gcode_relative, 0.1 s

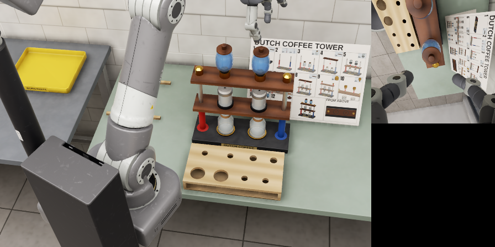R 662 -52 508, 6 -17 -98, 99 14 4, 67, tips 0 -46 176, 30 113 166, 0 44 178, -30 114 166. Base. Camera -469 -607 1451, 53 42 -74, 55 -83 -7

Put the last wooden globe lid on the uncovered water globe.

G91 G1 X-0.2 Y0.0 Z21.3 A0.0 B0.0 C0.0 S69.8
M100 (index) 0.0 3.2 -2.9
M100 (ring) 0.0 1.2 -0.7
